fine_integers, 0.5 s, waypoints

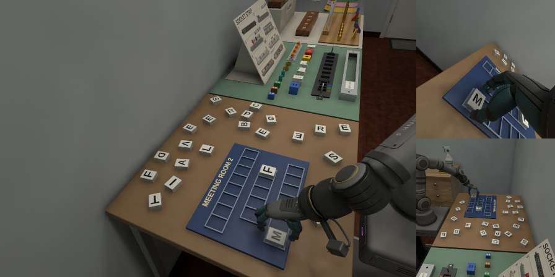R 376 278 40, 0 1 -100, 100 -2 0, 51, tips 12 7 104, 18 70 105, 3 71 105. Base. Camera 362 580 556, 36 -67 -65, -90 -43 -6
37567,27786,4004,-22385,-21932,-71,5071,1238,749,10436,1785,7050,10525,328,7110,10546,0,0,0

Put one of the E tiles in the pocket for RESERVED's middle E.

51020,13532,5756,-23819,-20519,-89,5138,1255,699,10434,1781,7084,10525,332,7080,10554,7,3,1
